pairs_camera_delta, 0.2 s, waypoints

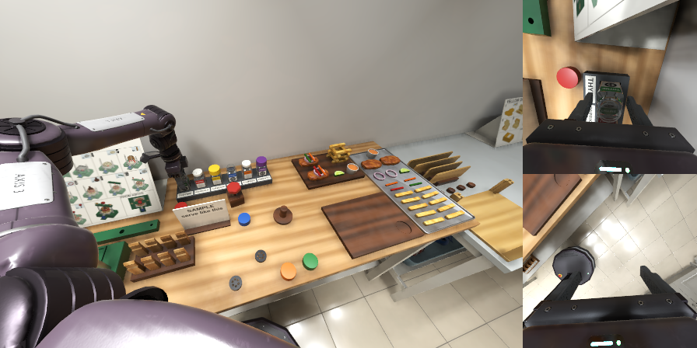R 581 225 267, 0 71 70, 94 24 -25, 110. L -336 26 744, 0 71 70, -27 -67 69, 62. Base. Head 20 44. Camera 617, 0 -71 -70

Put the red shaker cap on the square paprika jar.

R: position x=+0 y=+0 z=+0 rotation rx=+0.0 ry=-0.1 rz=+0.1 | L: position x=+0 y=-6 z=-5 | base forward=+0 left=+0 turn_left=+0.0
